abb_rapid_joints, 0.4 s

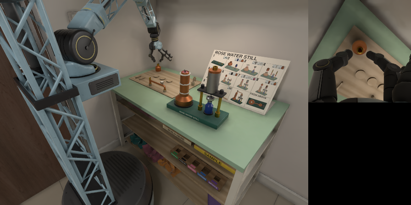R joints -15 55 8 78 -11 39 87, 858 285 865, 16 5 -99, 50 -86 4, 35, tips 0 -30 176, 30 125 157, 0 28 178, -30 124 157. Torso joints 520. Base. Camera -203 -708 1285, 60 61 -52, 69 -73 -5
MoveAbsJ [-15.0,54.7,8.0,77.7,-11.4,38.6,87.2], vmax, fine, tool0;
g_MoveTo 35.1;
Set_thumb [0.0,-30.5,176.2];
Set_index [30.3,124.6,156.7];
Set_middle [0.0,27.9,178.0];
Set_ring [-30.3,124.4,157.1];
Set_torso [520.1];
Set_base [0.0,0.0,0.0];

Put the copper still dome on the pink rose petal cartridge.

MoveAbsJ [-15.0,57.4,7.7,76.9,-11.5,36.7,87.1], vmax, fine, tool0;
Set_thumb [0.0,-30.4,176.3];
Set_index [30.3,124.7,156.5];
Set_middle [0.0,27.6,178.1];
Set_ring [-30.3,124.4,157.0];
Set_base [0.0,-0.1,0.0];
